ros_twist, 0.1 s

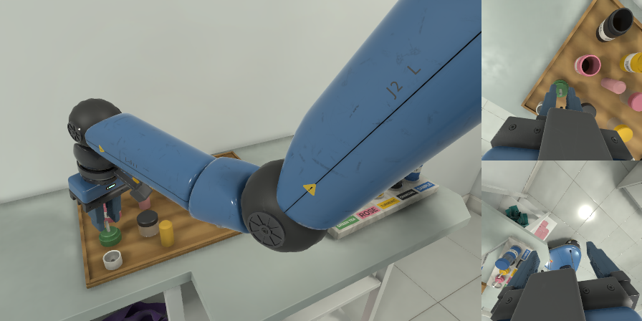R 637 -213 205, 0 0 -100, -17 -99 0, 94. L 347 692 64, 13 21 -97, 84 -54 0, 22. Base. Camera -103 397 475, 86 6 -51, 8 -100 1

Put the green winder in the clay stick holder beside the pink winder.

right_twist: {linear: {x: 0.000, y: 0.000, z: 0.000}, angular: {x: 0.00, y: 0.00, z: 0.00}}
right_gripper: {position: 0.094}
left_twist: {linear: {x: 0.000, y: 0.000, z: -0.032}, angular: {x: 0.00, y: 0.00, z: 0.00}}
left_gripper: {position: 0.022}
cmd_vel: {linear: {x: 0.000, y: 0.000}, angular: {z: 0.00}}
